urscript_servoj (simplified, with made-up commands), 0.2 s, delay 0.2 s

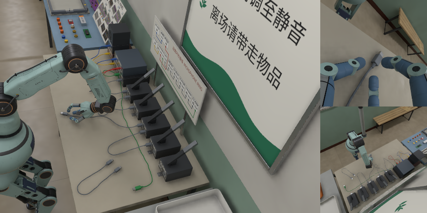R joints 1 46 104 -154 -75 70, 279 101 37, -71 43 -56, 21 88 42, 31, tips 0 -24 146, 20 11 146, -20 12 146. Torso joints 258. Base. Camera 129 -1200 1358, 34 64 -69, 93 -35 13
servoj([0.0157, 0.8007, 1.8222, -2.6854, -1.3023, 1.2270])
rq_move(199)
set_thumb([0.000, -0.024, 0.146])
set_index([0.020, 0.011, 0.146])
set_middle([-0.020, 0.012, 0.146])
set_torso([0.258])
set_base([0.000, 0.000, 0.0000])

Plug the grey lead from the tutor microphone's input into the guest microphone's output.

servoj([-0.0534, 0.7958, 1.8698, -2.6665, -1.2576, 1.2225])
set_index([0.021, 0.012, 0.146])
